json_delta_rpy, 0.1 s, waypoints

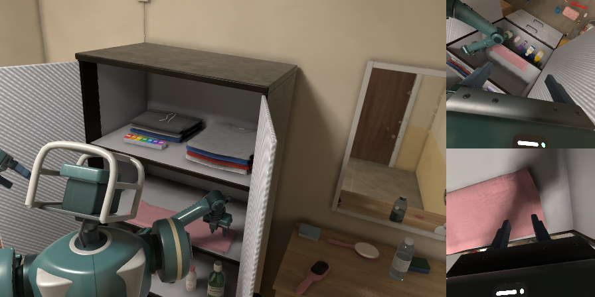R 337 -500 883, 24 -23 -94, -72 -69 -1, 44. L 363 187 1212, 11 -62 -78, 61 66 -44, 110. Camera -732 6 1799, 83 -38 -41, -38 -92 8

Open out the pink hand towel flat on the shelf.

{"right": {"position": {"x": -50.8, "y": -21.5, "z": -3.3}, "rotation": {"roll": 1.5, "pitch": 2.2, "yaw": 0.1}}, "left": {"position": {"x": 0.3, "y": 0.0, "z": 1.1}}}
